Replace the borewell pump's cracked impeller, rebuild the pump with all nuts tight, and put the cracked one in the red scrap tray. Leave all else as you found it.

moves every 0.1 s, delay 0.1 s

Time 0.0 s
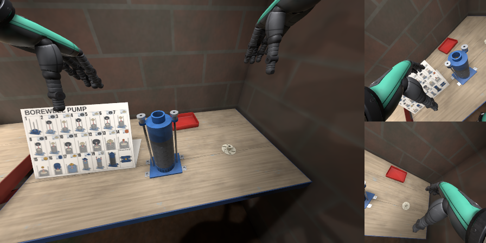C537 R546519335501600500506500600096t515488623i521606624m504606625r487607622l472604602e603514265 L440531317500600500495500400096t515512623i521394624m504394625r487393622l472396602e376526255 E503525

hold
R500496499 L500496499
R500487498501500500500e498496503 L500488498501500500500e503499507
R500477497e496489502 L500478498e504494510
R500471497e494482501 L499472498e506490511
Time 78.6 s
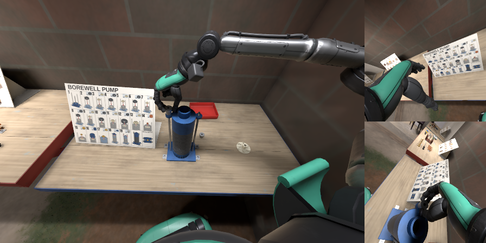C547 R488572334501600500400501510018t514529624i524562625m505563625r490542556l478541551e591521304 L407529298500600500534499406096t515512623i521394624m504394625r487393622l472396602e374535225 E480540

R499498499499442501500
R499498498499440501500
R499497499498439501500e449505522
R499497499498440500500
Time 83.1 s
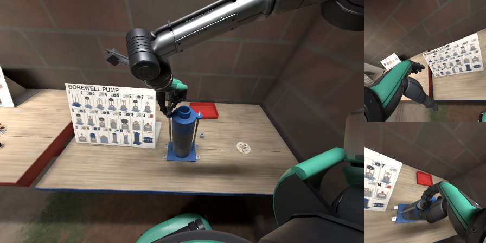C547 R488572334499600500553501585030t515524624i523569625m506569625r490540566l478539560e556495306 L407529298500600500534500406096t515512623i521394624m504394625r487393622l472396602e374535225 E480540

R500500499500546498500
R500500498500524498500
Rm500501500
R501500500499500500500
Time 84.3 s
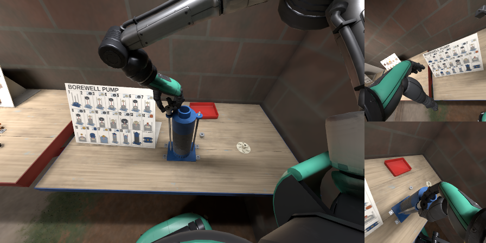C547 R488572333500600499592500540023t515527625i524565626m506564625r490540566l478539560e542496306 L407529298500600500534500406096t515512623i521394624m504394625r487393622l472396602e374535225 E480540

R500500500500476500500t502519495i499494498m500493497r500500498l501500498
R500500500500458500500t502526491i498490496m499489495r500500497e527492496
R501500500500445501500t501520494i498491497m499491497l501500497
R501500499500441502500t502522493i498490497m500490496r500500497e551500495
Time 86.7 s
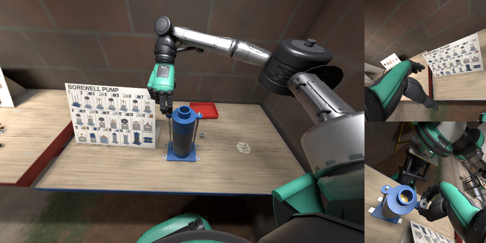C547 R488573334499600500501500400018t517530624i524564625m506563625r490543556l478542551e556530319 L407529298500600500534500406096t515512623i521394624m504394625r487393622l472396602e374535224 E480540

R500498498500442499500e463452487
R501498499500445498500e468454484
R501497500500464498500
hold
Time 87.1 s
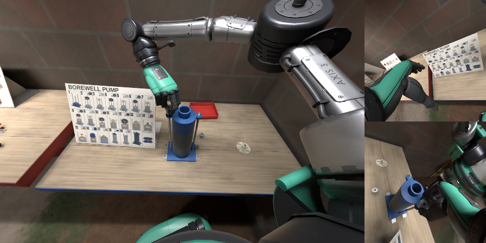C547 R488571334499600500579500438018t517530624i524564625m506563625r489543556l478542551e541511314 L407529298500600500534500406096t515512623i521394624m504394625r487393622l472396602e374535225 E480540

hold
hold
R500488499e496488495
R503478499500502500500e499479491
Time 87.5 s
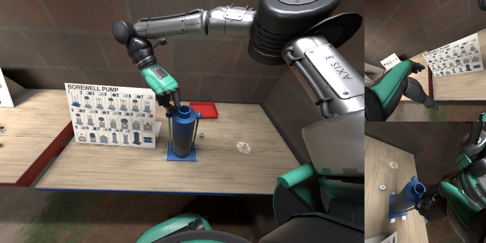C547 R488571333500600500581500442018t516530624i524564625m506563625r489543556l478542551e540511314 L407529298500600500534500406096t515512623i521394624m504394625r487393622l472396602e374535224 E480540

R521476502500514500500e519480493
R542482506500527500500e541489498
R558488510500536500500e557495498
R565493512500539499500e564500494
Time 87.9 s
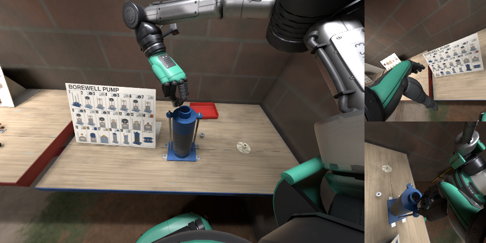C547 R497563335500600500569500428018t516530624i524564625m506563625r489543556l478542551e548504312 L407529298501600500534500406096t515512623i521394624m504394625r487393622l472396602e374535225 E480540

R567497511499540499500e565505490
R564499510499540500500e566515487
R558512509500540500500e561523486
R550527508500540499500t501526490e556533485
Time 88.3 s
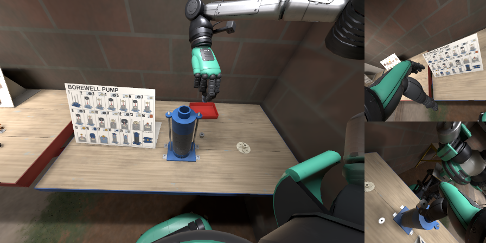C547 R523561339499600500519500402018t516530624i524564625m506563625r489543556l478542551e575507308 L407529298500600500534500406096t515512623i521394624m504394625r487393622l472396602e374535224 E480540

R536545506499540499500e547540486
R523558504499540499500e540543485
R513564502500540499500e534539483
R508564501500540500500e529535480
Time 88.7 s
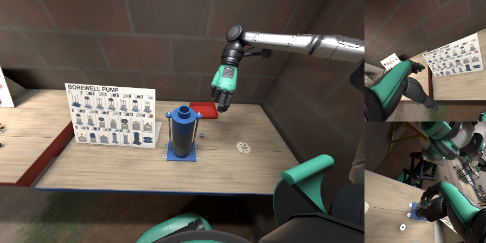C547 R540582342501600499455499411018t516530624i524564625m506563625r489543556l478542551e598526300 L407529298500600500534500406096t515512623i521394624m504394625r487393622l472396602e374535224 E480540

R505564500501540500500 Le500500500
R504565500501540500500
R502564500501540500500
R502566499501539500500
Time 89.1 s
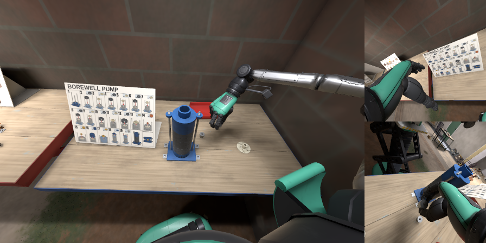C547 R543606342501600499417500444018t516530624i524564625m506563625r489543556l478542551e605534294 L407529298500600500534500406096t515512623i521394624m504394625r487393622l472396602e374535224 E480540

R500562500501538501500
R500556500501534501500
R499541500501521500500e501514497
R499527500
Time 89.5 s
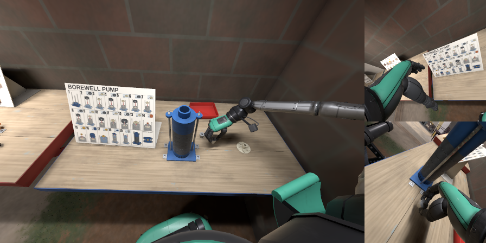C547 R544635342500600498400500499018t516530624i524564625m506563625r489543556l478542551e609542289 L407529298500600500534500406096t515512623i521394624m504394625r487393622l472396602e374535224 E480540

R499514500
R499507501
hold
hold
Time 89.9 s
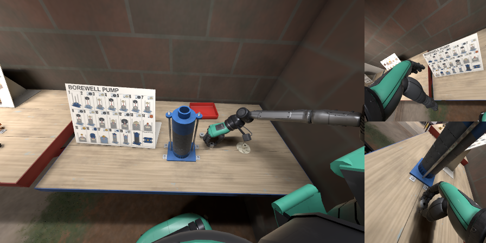C547 R544640342500600499400500501018t516530624i524564625m506563625r489543556l478542551e608544291 L407529298500600500534500406096t515512623i521394624m504394625r487393622l472396602e374535224 E480540

hold
hold
R500501500t500514496i499493498m500493497
Rt499500500i500499500m500499500
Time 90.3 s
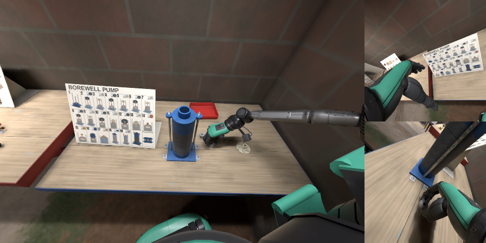C547 R544640342500600499400500501018t516530624i524564625m506563625r489543556l478542551e608544291 L407529298500600500534500406096t515512623i521394624m504394625r487393622l472396602e374535224 E480540

Rt500499500i500501500m500501500
R500501500500501500500t500499500i500502500m500502500
R500501500500500500500t500499500i500502500m500502500
R500498500500498500500t500498500i500503500m500503500
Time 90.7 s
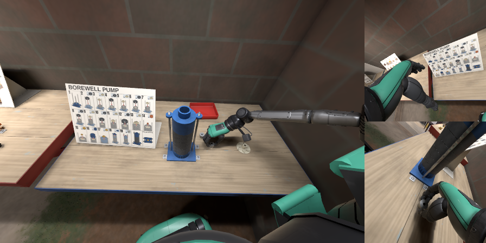C547 R544641342500600499400500502023t515527625i524566625m506565625r489543556l478542551e608544291 L407529298500600500534500406096t515512623i521394624m504394625r487393622l472396602e374535224 E480540

R500485500t500492500i500508500m500508500r500498503l501498502
R499470500t500488500i499513500m500513500r501497504l500499503
R499453499t500486500i499515500m500514500r500498506l501498505
R499442499i500509500r500500504l500499504
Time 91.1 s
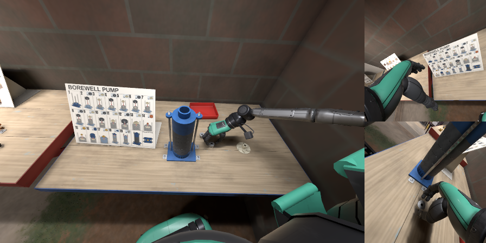C547 R544635342500600500400500500039t515520625i524574625m506574625r490541559l478541553e610543288 L407529298500600500534500406096t515512623i521394624m504394625r487393622l472396602e374535224 E480540

R497436499500503500500i500504500r500500503
R495434499500509500500r500500502l500500502
R492433498500522499500m500501500r500500502
R488434497501535499500r500500502l501500502
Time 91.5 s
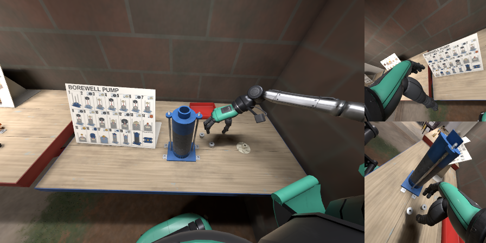C547 R542609342500600500400500506057t515511625i524583625m506583625r490540563l478540557e615540279 L407529298500600500534500406096t515512623i521394624m504394625r487393622l472396602e374535224 E480540

R483436496501541499500r500500502e508501480
R479439495501541499500e502499495
R471444494500541498500
R463450493500541498500
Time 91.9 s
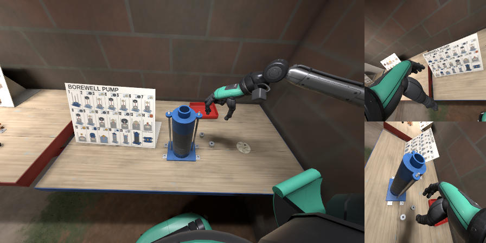C547 R536582341502600502417500556058t515510625i524583625m506583625r490540566l479540559e618539272 L407529298500600500534500406096t515512623i521394624m504394625r487393622l472396602e374535225 E480540

R454462491501542498500l500499501e470472553 Le500499500
R446474489501542498500e452462565
R444491489501541497500e437459567
R447510489500539497500e426467560
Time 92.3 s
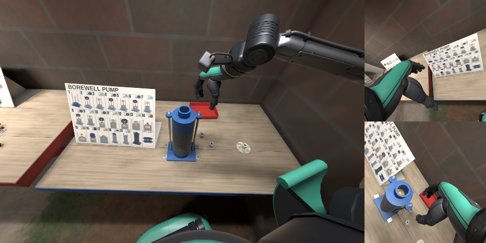C547 R515564337505600501470500595058t515510625i524583625m506583625r490540566l478539560e600524298 L407529298500600500534500406096t515512623i521394624m504394625r487393622l472396602e374535225 E480540

R463521492500528498500
R483525496
R498519499500503501500
R503512499
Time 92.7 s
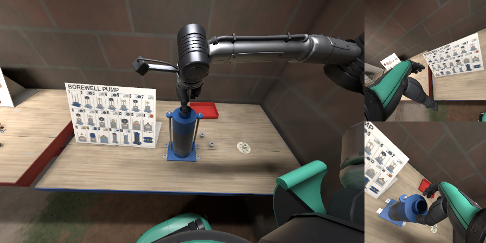C547 R502571334508600500501500600058t515510625i524583625m506583625r490540566l478539560e585521308 L407529298501600500534499406096t515512623i521394624m504394625r487393622l472396602e374535224 E480540

R502505499500500500500
R499501500
hold
hold
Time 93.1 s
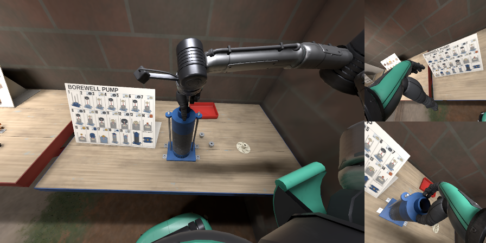C547 R502574334507600500501500600058t515510625i524583625m506583625r490540566l478539560e584522309 L407529298500600500534500406096t515512623i521394624m504394625r487393622l472396602e374535225 E480540

R500500499500499500500t500501500i500499500m500499500
Rt500506500i500493500m500493500
R499500499500500500500t500512500i500488500m500488500
R499500500500502500500t500511500i500488500m500488500
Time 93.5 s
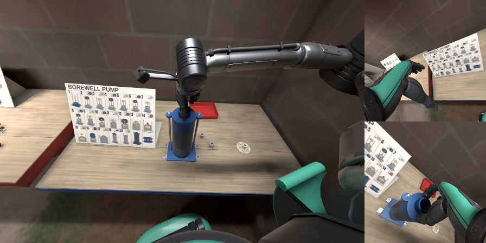C547 R502574334507600500501500600054t515512625i524581626m506581625r490540566l478539560e584522309 L407529298500600500534500406096t515512623i521394624m504394625r487393622l472396602e374535224 E480540

R499499500500501500500t500506500i500494500m500495500
R500499500500499500500t500504499m500498499
Rt501515496i499493498m500493497r500500498l501501498
R500500499500501500500t502526493i499488497m500488496r500500497
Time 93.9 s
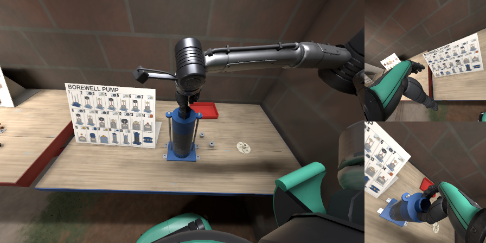C547 R502574334507600499501500600040t515517625i524572626m506573626r490540566l478539560e584522309 L407529298500600500534500406096t515512623i521394624m504394625r487393622l472396602e374535224 E480540

Rt502529492i498486496m499486495r500500497l501500497
R500497500500500500500t502529492i498485496m499485495r500500497l501500497
R500485500r500500497
R503472502r500500497l500500498
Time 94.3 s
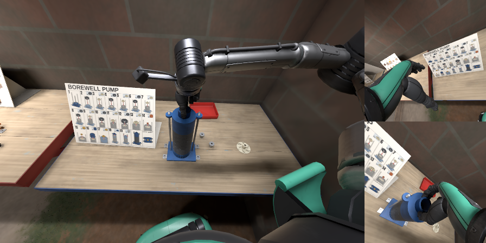C547 R502574333507600499502501600037t515519624i524571625m506572625r490540562l479539556e584521309 L407529298500600500534500406096t515512623i521394624m504394625r487393622l472396602e374535224 E480540

R519470513500498500500r500500497l500500498e522494486
R538475525500496500500e539504476
R552487534500495501500r500501497l500501498e546515469
R558499538500496501500e545521466
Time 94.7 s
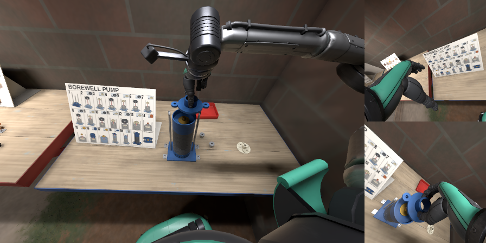C547 R510564339507600500499501600037t515519624i524571625m506572625r490540559l479539554e592521304 L407529298501600500534500406096t515512623i521394624m504394625r487393622l472396602e374535224 E480540

R559511539500496500500
R556520537500495500500r500501499l500501499
R551531535501495500500
R546541531501496500500
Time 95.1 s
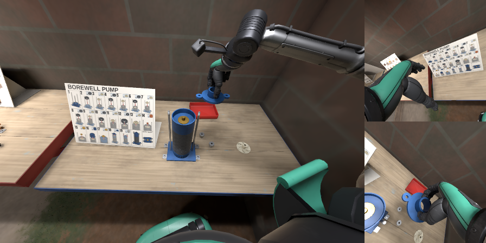C547 R534567354507600499492501600037t515519624i524571625m506572625r490541557l478541552e608530290 L407529298500600500534500406096t515512623i521394624m504394625r487393622l472396602e374535224 E480540

R539552526501496500500r499501499l500501499
R532560521501495500500
R524565516501495500500
R518567512501496501500
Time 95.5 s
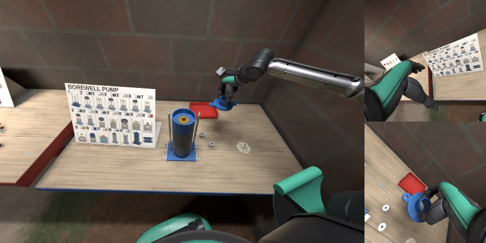C547 R551588366507600500485501599037t515519624i524571625m506572625r490542556l478542551e614537282 L407529298500600500534500406096t515512623i521394624m504394625r487393622l472396602e374535224 E480540

R512570509500496501500
R508571506500496500500e492505514
R504569503501496500500e489506517
R501562501501496501500e487507519
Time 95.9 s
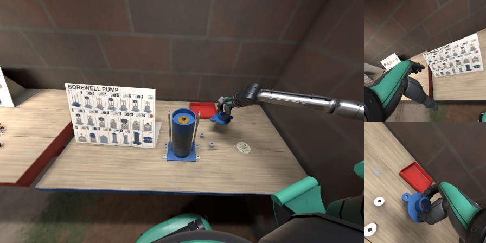C547 R558621370507600501478501598037t515519624i524571625m506572625r490542556l478542551e611541286 L407529298500600500534500406096t515512623i521394624m504394625r487393622l472396602e374535224 E480540

R499547499
R498527499
R498513499
R498506499
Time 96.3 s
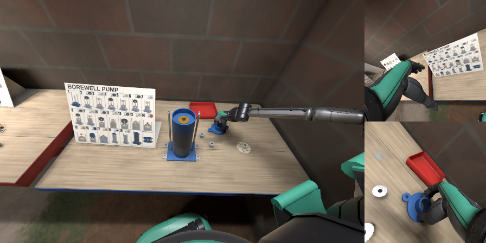C547 R559638370507600501475501597037t515519624i524571625m506572625r490542556l478542551e607543291 L407529298500600500534500406096t515512623i521394624m504394625r487393622l472396602e374535224 E480540

R499503499
hold
hold
R499503499500499500500t501515497i499493498m500493498
Rt500501500i500500501m500499500
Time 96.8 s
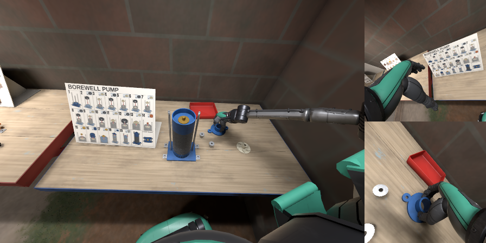C547 R559638371507600502475500597037t515519624i524571625m506572625r490542556l478542551e607543292 L407529298500600500534500406096t515512623i521394624m504394625r487393622l472396602e374535225 E480540

R499503499499500500500t500499500i500501500m500501500
R499503499499501500500t500499500i500502500m500502500
Rt500499500m500502500
R500498499500499500500t500498500i500503500m500502500
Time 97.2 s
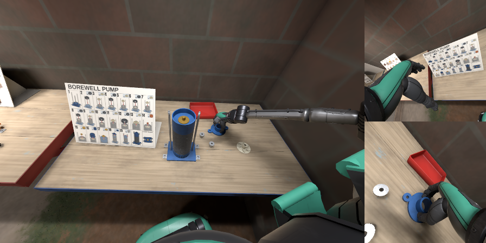C547 R558639370507600501476501597042t515517624i524573625m505575625r490542556l478542551e607543292 L407529298500600500534500406096t515512623i521394624m504394625r487393622l472396602e374535224 E480540

R500487499500498500500t500493500i500508500m500508500r500500503l501498502
R500474500t500489500i500514500m500513500r500499504l500499503
R498458500500501500500t500485500i500517500m501516500r500498507l501498506
R495446498500503500500t500484500i500517500m501517500l500499504
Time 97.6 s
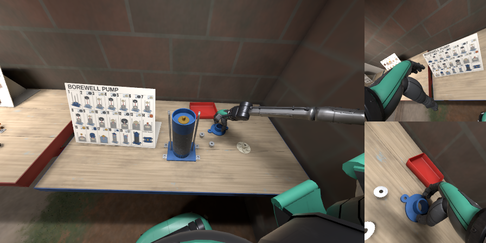C547 R558632370507600501474500597062t514508624i524585626m506585625r490541559l478541553e609542289 L407529298500600500534500406096t515512623i521394624m504394625r487393622l472396602e374535225 E480540

R491438494500504500500t501484499i500513500m501517500r500500504
R487436491500505500500t501488499i500509500m500513500r500500502l500500502
R481436487499505500500i500507499m500507500r500500502
R476439484499505499500
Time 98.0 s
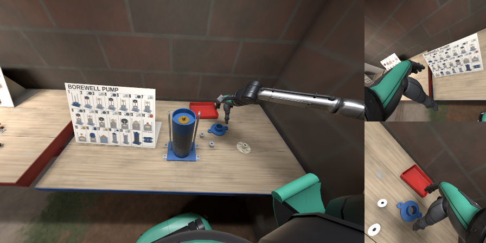C547 R553603367506600502482500598096t515488623i524604625m506606625r490540565l478540558e614539282 L407529298500600500534500406096t515512623i521394624m504394625r487393622l472396602e374535225 E480540

R471443480499505499500r500500501l501500501
R465447477499504499500
R461452474499504500500e488485519
R457457472500505500500l500500501e483481524
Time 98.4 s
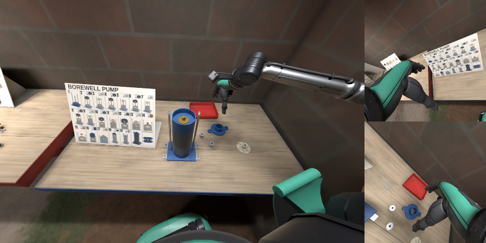C547 R539581358507600501488500599096t515488623i524605624m506606625r490540566l479540559e611535286 L407529298500600500534499406096t515512623i521394624m504394625r487393622l472396602e374535224 E480540

R453463469500505499500e477479527
R450469467499505499500e470477532
R448476465499505499500e465475533
R447485465499505500500e458476533
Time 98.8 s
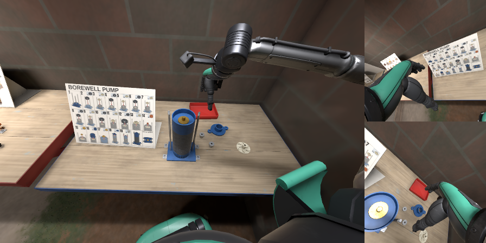C547 R522569347507600501495500600096t515488623i524605624m506606625r490540566l478539560e604528295 L407529298500600500534500406096t515512623i521394624m504394625r487393622l472396602e374535224 E480540

R451502467499505500500e456481530
R459517473499504500500
R476529484500502500500
R491532494
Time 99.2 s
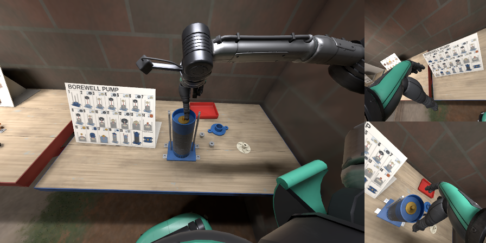C547 R503571334507600500501500600096t515488623i524605624m506606625r490540566l478539560e587520307 L407529298500600500534500406096t515512623i521394624m504394625r487393622l472396602e374535225 E480540

R500530499
R501523499
R500514499
R500507500
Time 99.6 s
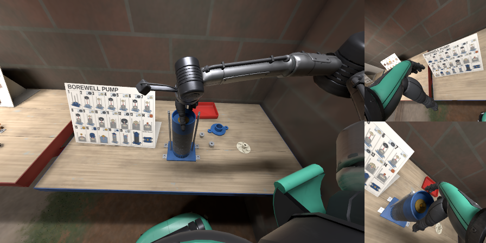C547 R502583333507600500501500600096t515488623i524605624m506606625r490540566l478539560e584525310 L407529298500600500534500406096t515512623i521394624m504394625r487393622l472396602e374535225 E480540

R500503500
R500501500
hold
hold
R500499500
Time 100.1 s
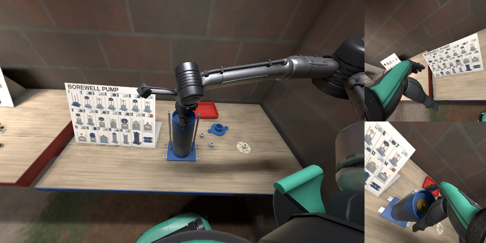C547 R502584333507600500501500600096t515488623i524605624m506606625r490540566l478539560e584526310 L407529298500600500534500406096t515512623i521394624m504394625r487393622l472396602e374535225 E480540

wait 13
Rt500502501i500499500m500499500
Rt500510502i500494501m500494500
Rt500509501i500489501m500488500
Rt500505501i500502500m500488500
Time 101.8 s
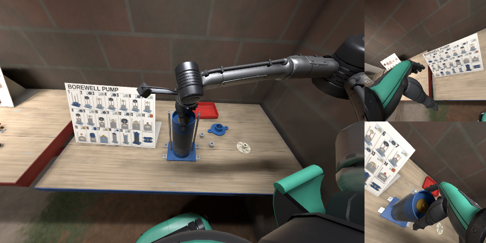C547 R502584333507600500501500600093t515493624i524600626m506602625r490540566l478539560e584526310 L407529298500600500534500406096t515512623i521394624m504394625r487393622l472396602e374535225 E480540

R500500500500501500500t500505501i500503499m500501500
Rt500517503i500497501m500499501r500500498l501500498
R500499500500499500500t501528502i499488503m500492500r500500497
Rt501531501i499487503m500488500l501500497
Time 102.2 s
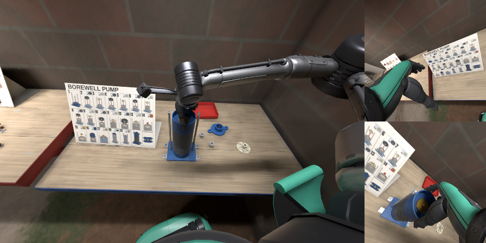C547 R502584334507600500502500600087t515496625i524601626m506597626r490540565l479540559e584525310 L407529298500600500534500406096t515512623i521394624m504394625r487393622l472396602e374535225 E480540

R501499500500500500500t501531500i499486502m500488499r500500497
R501492500r500500497l501500498e500493499
R500483500t501529500l500500498
R499471500m499486500r500500497l500500498
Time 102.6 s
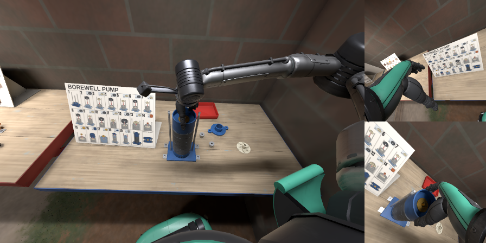C547 R502582333507600500501500600083t515500625i524598626m507598626r490540561l479540556e584525310 L407529298500600500534500406096t515512623i521394624m504394625r487393622l472396602e374535224 E480540

R500463500
R501457500t501527500r500501497l500501498
R503457502
R516463514e513491489
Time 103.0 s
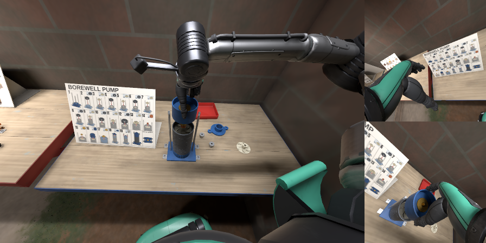C547 R502567334507600500501500600083t516500625i523598626m506598626r490541558l478540553e585520308 L407529298500600500534500406096t515512623i521394624m504394625r487393622l472396602e374535224 E480540

R531472527r500501498l500501498e526499483
R545486537e534511479
R551498541e535519478
R553508543t500527500r500502499e532520477
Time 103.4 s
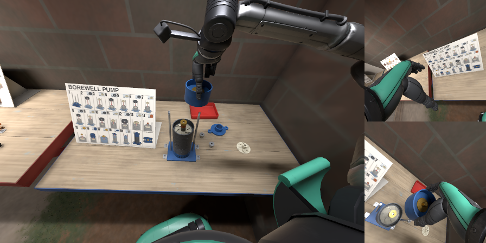C547 R519558348507600499501501600083t516500625i523598626m506598626r490542556l478541551e597522300 L407529298500600500534500406096t515512623i521394624m504394625r487393622l472396602e374535224 E480540

R552512543e527518478
R550517542e522518481
R549520541e517515483
R549525541e513512486
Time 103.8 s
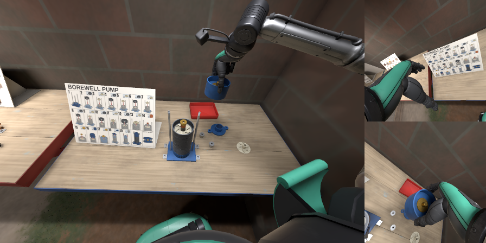C547 R541565365507600499501501600083t515500625i523598626m506598626r490543555l478542551e607529292 L407529298500600500534500406096t515512623i521394624m504394625r487393622l472396602e374535224 E480540

R548529540
R546534539501500501500
R543538537
R540543534
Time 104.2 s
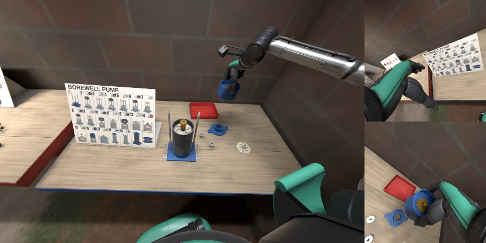C547 R561579381507600499501501600083t515500625i523598626m506598626r490543555l478542551e609534289 L407529298500600500534500406096t515512623i521394624m504394625r487393622l472396602e374535224 E480540

R537547532
R533552529
R529556525501501500500
R523561520e488507514
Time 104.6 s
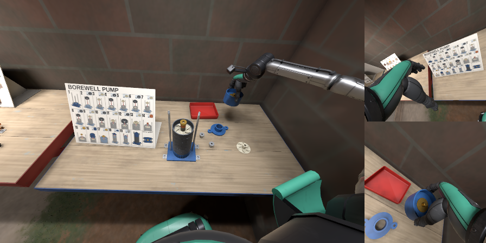C547 R574597392507600499501501600083t515500625i523598626m506598626r490543555l478542551e608536291 L407529298500600500534500406096t515512623i521394624m504394625r487393622l472396602e374535224 E480540

R517563516
R510562510
R505559505t499526500m501485500
R500544502
